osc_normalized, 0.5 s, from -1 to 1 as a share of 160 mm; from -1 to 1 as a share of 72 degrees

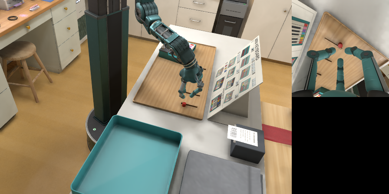R 494 -75 862, 0 0 -100, -88 -47 0, 30, tips 0 -23 153, 20 11 152, -20 12 152. Base. Camera 888 -881 1575, -47 60 -65, 75 66 7

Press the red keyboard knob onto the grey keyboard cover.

[0.001, -0.005, -0.271, 0.000, 0.000, 0.000, 0.59, 0.000, 0.000, 0.000, 0.000, 0.000, 0.000, 0.000, 0.000, 0.000, 0.000, 0.000, 0.000]
